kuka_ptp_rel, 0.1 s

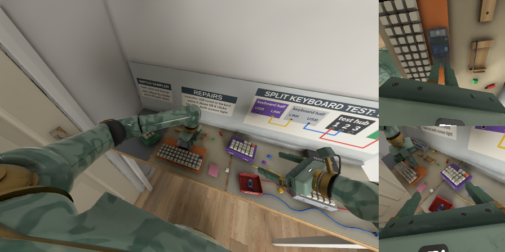R joints 14 59 -28 128 -130 50 -21, 423 -178 173, 51 64 -58, 78 -62 0, 110. L joints 56 29 -67 87 93 -110 -22, 474 157 51, 0 0 -100, 94 -33 0, 13. Torso joints 413. Base. Head 21 47. Camera 117 28 598, 64 24 -73, 36 -93 0

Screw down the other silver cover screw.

L: PTP_REL {A1 0.16, A2 0.15, A3 -0.39, A4 0.15, A5 -0.21, A6 0.41, A7 12.12}
